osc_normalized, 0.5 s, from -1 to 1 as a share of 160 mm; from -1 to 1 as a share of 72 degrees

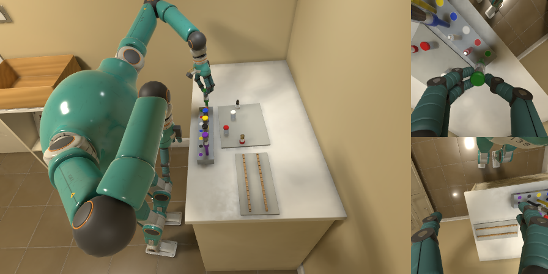R 278 -142 1078, 0 0 -100, 0 100 0, 126, tips 0 -75 146, 12 74 147, -12 74 147. L 323 332 962, 6 -4 -100, -74 67 -7, 14, tips 0 15 144, 12 -16 146, -12 -15 146. Base. Camera 468 -575 1670, -12 65 -75, 99 10 -7

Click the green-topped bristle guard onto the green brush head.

[0.000, 0.000, 0.000, 0.000, 0.000, 0.000, -1.00, 0.000, 0.000, 0.000, 0.000, 0.000, 0.000, 0.000, 0.000, 0.000, 0.001, 0.000, -0.030, 0.000, 0.000, 0.000, 1.00, 0.000, -0.003, -0.002, 0.000, -0.003, 0.008, 0.000, 0.000, 0.000, 0.000, 0.000, 0.000]
